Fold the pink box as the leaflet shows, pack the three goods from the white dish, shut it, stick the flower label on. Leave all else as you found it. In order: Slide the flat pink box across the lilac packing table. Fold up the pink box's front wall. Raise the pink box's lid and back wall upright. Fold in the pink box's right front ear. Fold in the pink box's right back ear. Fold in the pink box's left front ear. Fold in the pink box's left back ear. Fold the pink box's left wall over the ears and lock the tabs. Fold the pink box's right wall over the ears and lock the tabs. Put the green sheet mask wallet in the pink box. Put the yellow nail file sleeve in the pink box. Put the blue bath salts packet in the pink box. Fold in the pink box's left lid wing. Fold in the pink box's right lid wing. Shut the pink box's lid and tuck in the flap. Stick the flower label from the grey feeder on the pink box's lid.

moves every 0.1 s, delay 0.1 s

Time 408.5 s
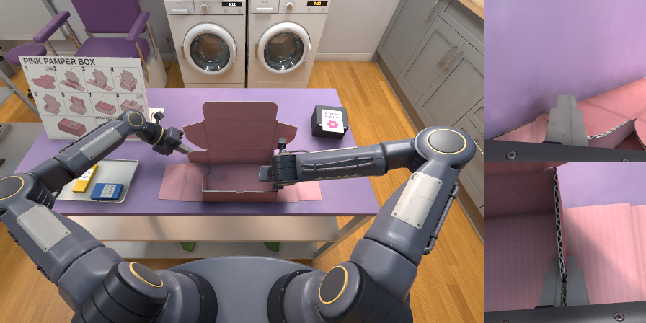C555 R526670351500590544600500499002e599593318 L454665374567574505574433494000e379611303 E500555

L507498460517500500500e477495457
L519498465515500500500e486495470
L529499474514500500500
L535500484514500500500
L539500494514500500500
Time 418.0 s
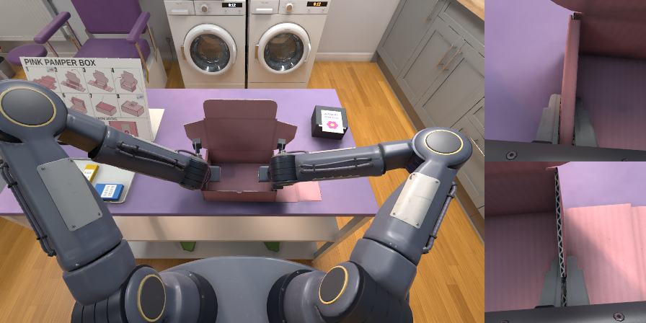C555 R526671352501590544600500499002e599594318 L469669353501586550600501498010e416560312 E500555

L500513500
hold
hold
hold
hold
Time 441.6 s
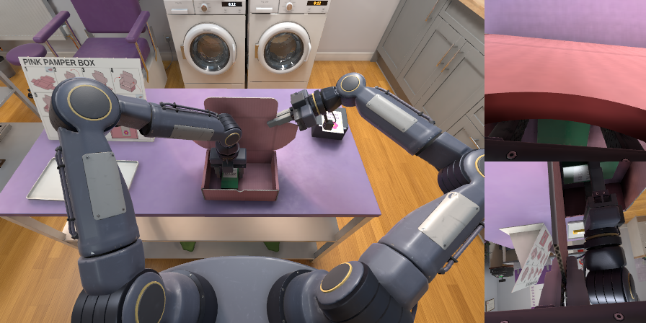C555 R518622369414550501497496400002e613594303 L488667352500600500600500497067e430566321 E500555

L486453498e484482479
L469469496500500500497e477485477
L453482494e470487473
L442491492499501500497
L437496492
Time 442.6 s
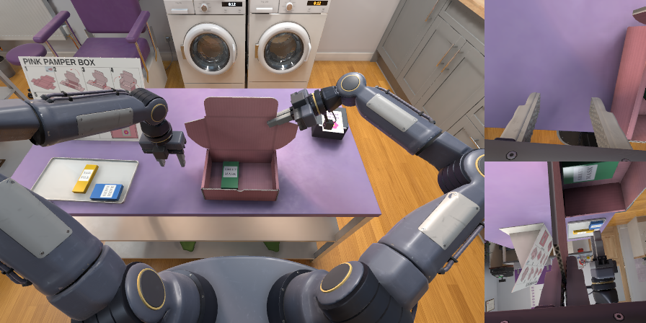C555 R518622369414550501497496400002e613594304 L441646349501600500600499496053e404550290 E500555

L435509500e483506486
L436509500500501501500e484508489
L435509500e483510492
L436509500500501501497
L436509500
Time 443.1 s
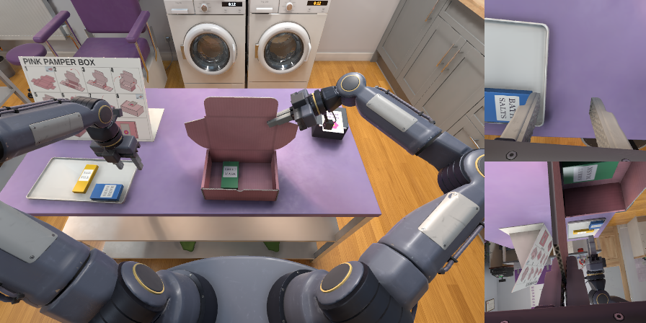C555 R519622369414550501497496400002e613594304 L407651349500600500600500494053e395554282 E500555

L437510500
L436510500
L437509500e480525501
L440508500500501500500
L463505499
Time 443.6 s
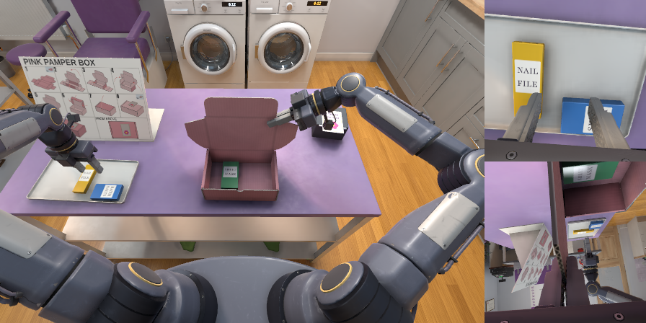C555 R519622369414550501497496400002e613594304 L372657350500600500600500494050e385563281 E500555

L487501500
hold
hold
hold
L501499499
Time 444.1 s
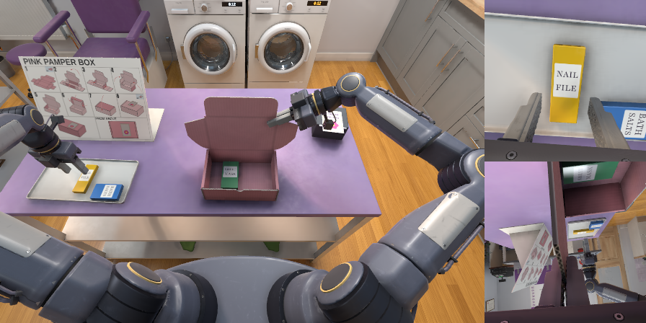C555 R519622369414550501497496400002e613594304 L362658350500600499600500493050e382568282 E500555

L502499499
L502499499
hold
hold
L502514499
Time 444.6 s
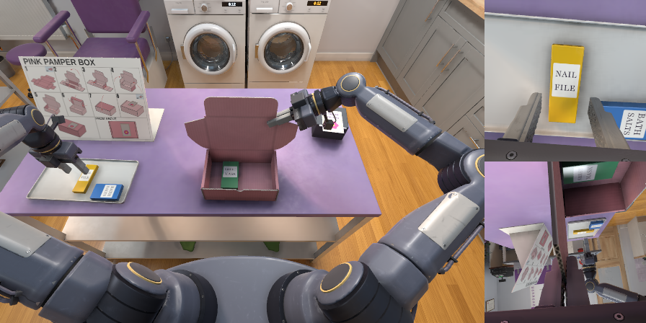C555 R519622369414550501497496400002e613594304 L363658350500600500600500493050e383567282 E500555

L502529499500499500500
L501530499
L501522500
L501511499
L501503499
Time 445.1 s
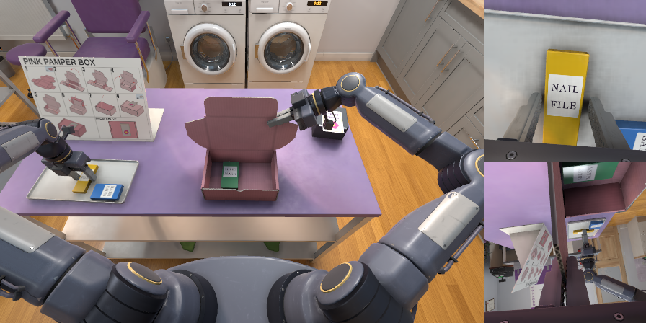C555 R519622369414550501497496400002e613594304 L363670350500600499600500494050e381572285 E500555

L500499499
L500499499501500500497
hold
hold
hold
hold
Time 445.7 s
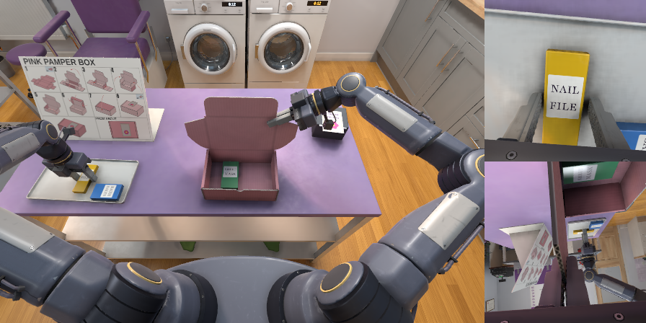C555 R519622369414550501497496400002e613594304 L363671350500600500600500494050e380573284 E500555

L500499499500500500497
hold
L501499499500500500497
hold
L501499500500500500497
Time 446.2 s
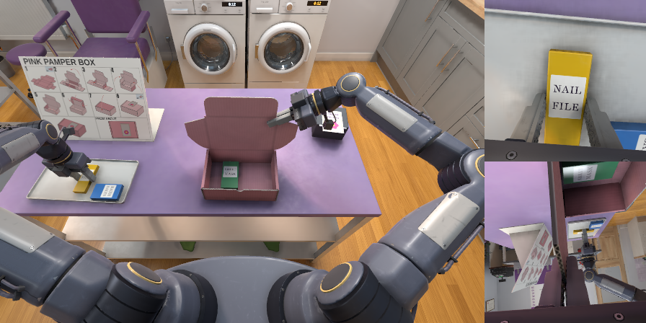C555 R519622369414550501497496400002e613594304 L363671350500600500600500494041e380573284 E500555

hold
L500499499
L500499499500500500497
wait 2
L508480499
L518462499
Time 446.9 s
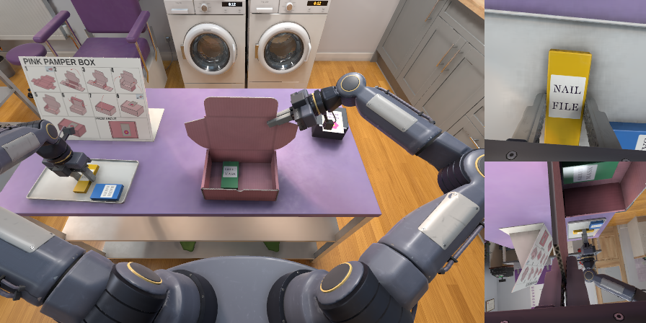C555 R519622369414550501497496400002e613594304 L363671350500600500600500494039e380573285 E500555

L534461501e515473493
L548473502500499500500e516477497
L561481503e518479501
L566486503e518483505
L570487504e519485508
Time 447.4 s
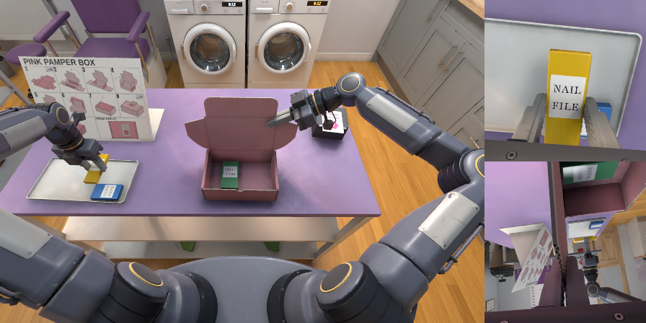C555 R519622369414550501497496400002e613594304 L383655351500600500600500495039e389560282 E500555

L568488503500499500500e518488511
L569488503e518491514
L568488503e517494516
L569489503
L570490503500499499500
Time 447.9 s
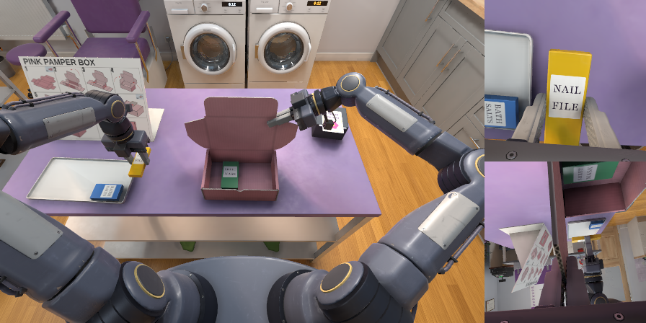C555 R518622369414550501497496400002e613594304 L420649353499600500600501496039e399553288 E500555

L570493501
L570495499
L569497498e525506530
L569498498e528508531
L570499498e534509532
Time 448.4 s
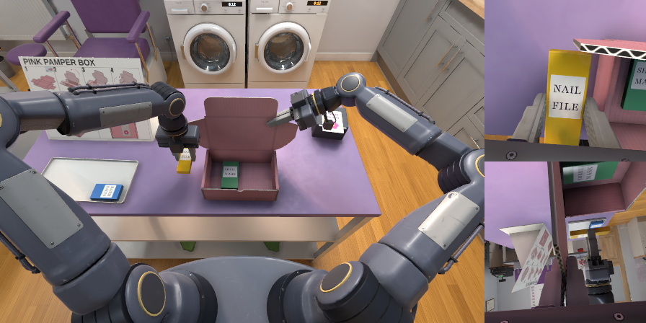C555 R518622369414550501497496400002e613594304 L458646354500600500600500496039e411553301 E500555

L570499498e539509530
L568500498500499500500e542511528
L563504497e543513526
L552517498e538516523
L537530498e531520521
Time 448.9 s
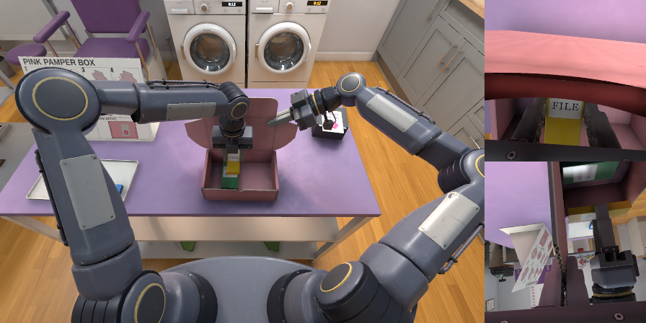C555 R518622369414550501497496400002e613594304 L496646352499600499600501497039e433558316 E500555

L521541499
L509545500
L501539499
L499529498501500499510
L498515499
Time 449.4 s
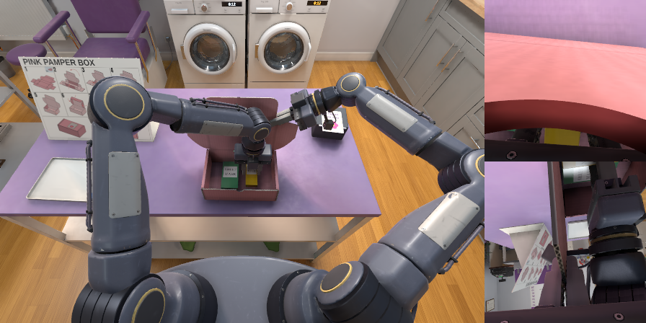C555 R518622369414550501497496400002e613594304 L507667352499600499600501497039e445569325 E500555

hold
L499499499500500500500
hold
hold
L499499500
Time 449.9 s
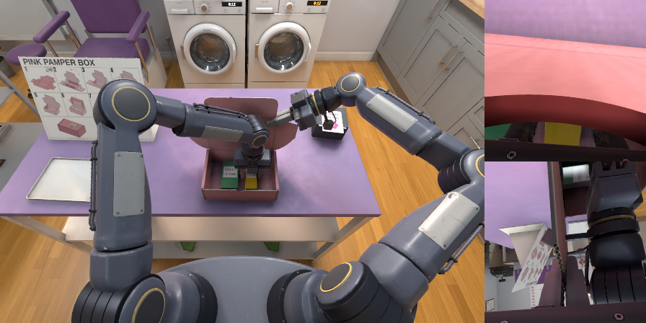C555 R518622369414550501497496400002e613594304 L507671352500600500600500497049e445570326 E500555

hold
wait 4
L498499499
hold
L498500499
hold
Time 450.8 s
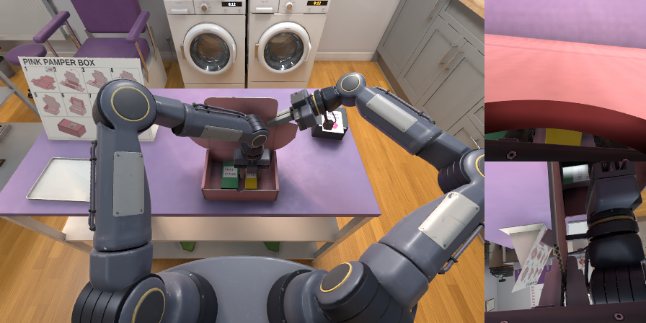C555 R518622369414550501497496400002e613594304 L506671352500600500600500497049e445570326 E500555

hold
L499473499e493491494
L498449499500500500540
L491444498500500500540
L482453497500500500540
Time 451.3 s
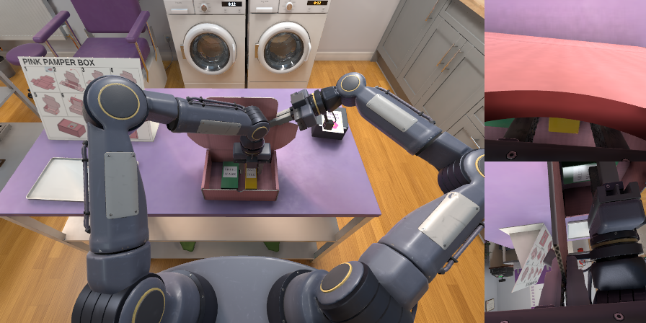C555 R518622369414550501497496400002e613594304 L506660352500600500600500497049e442566323 E500555

L463470496500500500540
L445484495500500500540e458485478
L434493494499500500534e453489475
L430497494e456489470
L431498494e461490467
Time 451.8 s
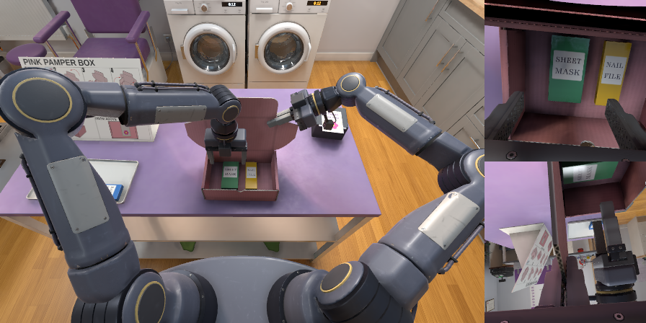C555 R518622369414550501497496400002e613594304 L484646351500600500600500497095e424555311 E500555

L431498494e465491466
L431500493e471492466
L430503492e475493466
L433507490e479495469
L431510488e481497471
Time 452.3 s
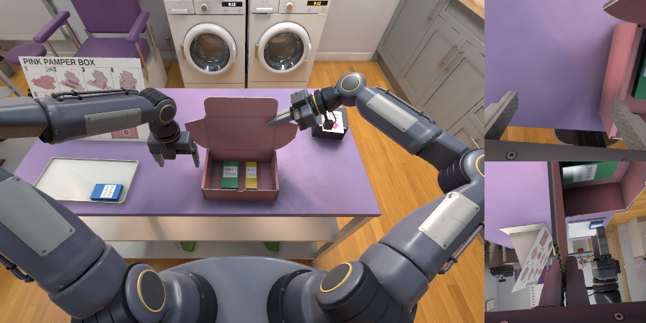C555 R519622369414550501497496400002e613594304 L447646348500600500600500497100e406550292 E500555

L433513487e484499475
L434513487e485501479
L435513487e485504482
L432514486
L432514486
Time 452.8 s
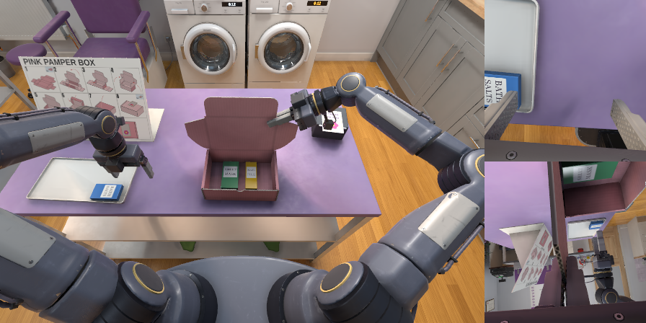C555 R519622369414550501497496400002e613594304 L410653342500600499600500497100e397550278 E500555

L437513487
L462508491
hold
hold
hold
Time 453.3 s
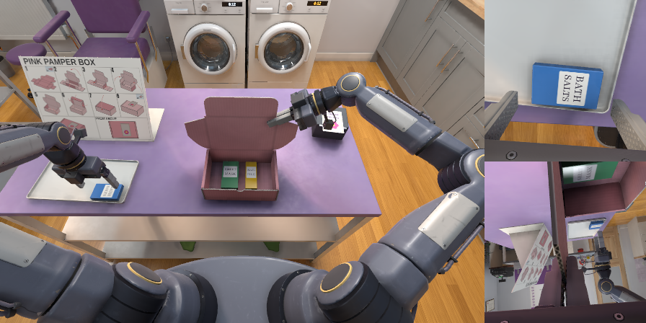C555 R519622369414550501497496400002e613594304 L385658337500600499600499497100e392553274 E500555

hold
hold
hold
L501499500
hold
L501499499
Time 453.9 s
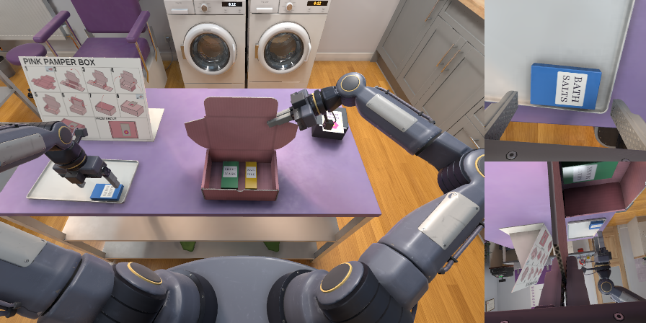C555 R519622369414550501497496400002e613594304 L386658337500600499600500497100e392553274 E500555

hold
hold
L500515499501501500500
L499529499
L499531499e487518511
L500521500500500500500
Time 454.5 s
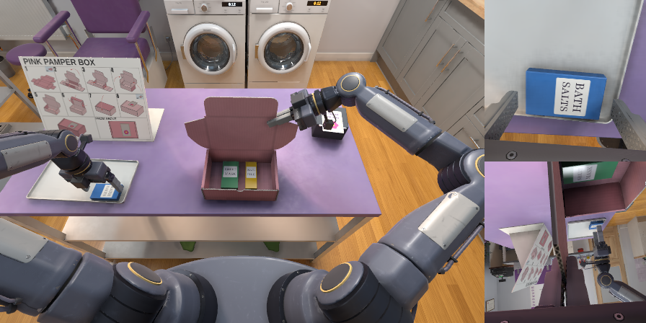C555 R519622369414550501497496400002e613594304 L386666337500600500600500496100e390556276 E500555

L500511499
L500503499
hold
L501499499500500500497
hold
hold
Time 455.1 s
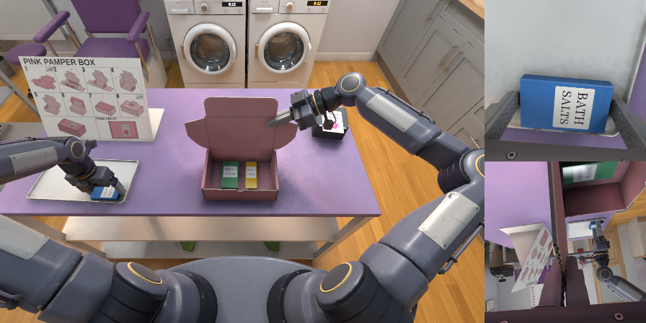C555 R519622369414550501497496400002e613594304 L386671337500600500600500496100e387560279 E500555

hold
L500499499500500500497
hold
L500499499500500500497
hold
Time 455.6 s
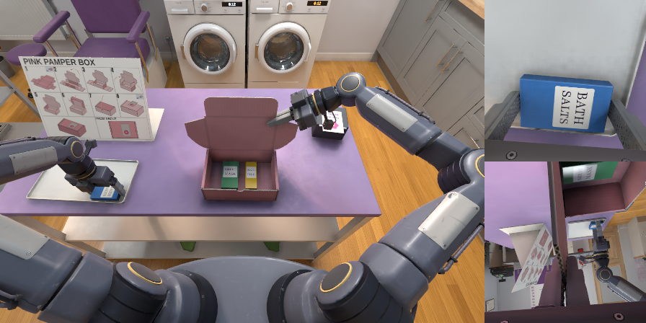C555 R519622369414550501497496400002e613594304 L386671337500600500600500496091e387560279 E500555

L500499499500500500497
hold
L500500499500500500497
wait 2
L507480500
L516463502
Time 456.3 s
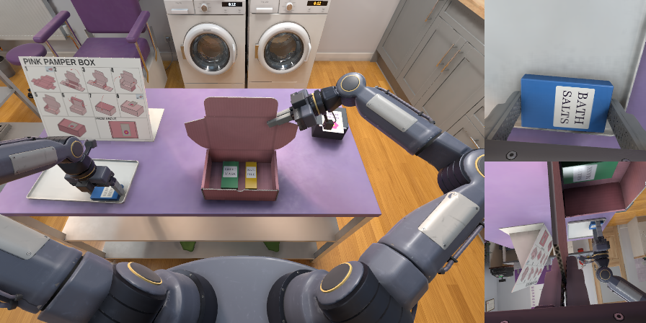C555 R519622369414550501497496400002e613594304 L386671337500600500600500496089e387560279 E500555

L531461507
L545471512
L556479517e513493512
L561484518e511498518
L564486519e512500523
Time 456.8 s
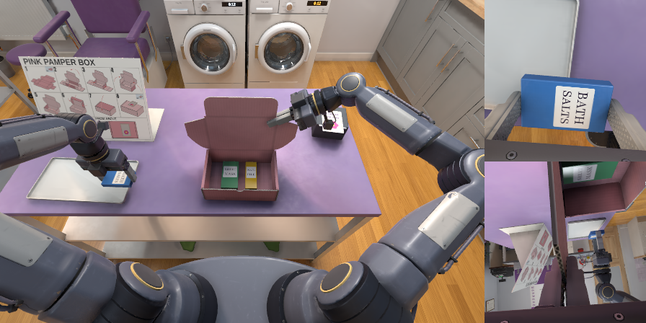C555 R518622369414550501497496400002e613594304 L404654342500600500600500496089e396551278 E500555

L565486519e514501527
L565486518e516503529
L565487516501499500500e518505531
L567490512
L568493506
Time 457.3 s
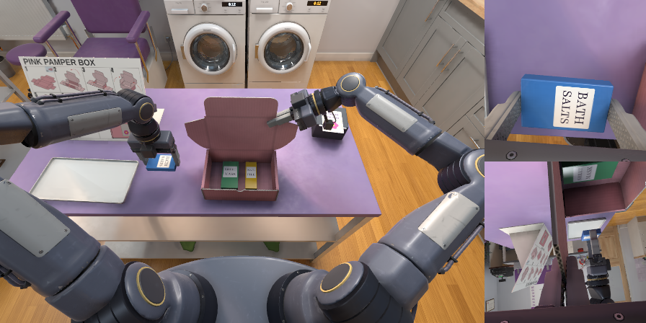C555 R518622369414550501497496400002e613594304 L439648352499600500600501497089e404552292 E500555

L567495501
L568497499
L567499498e533510530
L565501498e535513530
L558511498
